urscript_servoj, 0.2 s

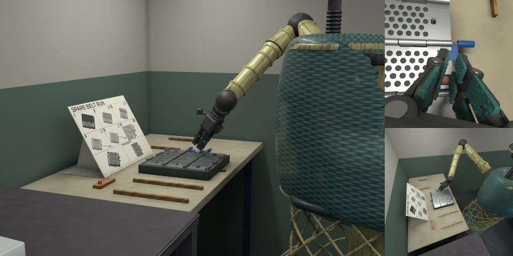R joints 125 38 36 128 49 48 102, 698 -169 931, 57 4 -82, 7 -100 0, 12. Torso joints 658. Base. Camera -523 1285 1348, 64 -74 -18, -76 -66 0
servoj([2.1815, 0.6685, 0.6260, 2.2346, 0.8533, 0.8423, 1.7759])
rq_move(227)
set_torso([0.658])
set_base([0.000, 0.000, 0.0000])

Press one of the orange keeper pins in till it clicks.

servoj([2.1644, 0.6684, 0.6262, 2.2295, 0.8354, 0.8433, 1.7852])
rq_move(255)
set_base([0.000, 0.000, 0.0001])
